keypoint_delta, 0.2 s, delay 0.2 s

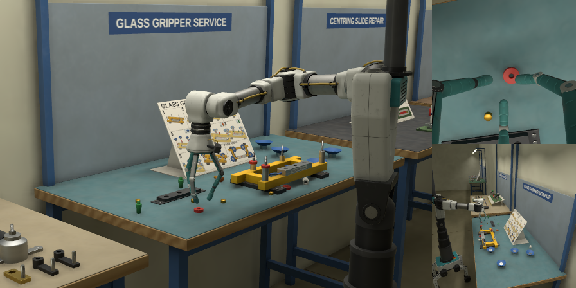R -38 577 1893, 0 100 1, -99 0 -16, 41, tips 0 -27 199, 23 13 199, -23 13 200. Base. Camera 618, 0 21 98, 100 -2 0

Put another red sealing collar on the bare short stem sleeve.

R494502488495501500504500501t500500500i500501500m500501500 B500500500
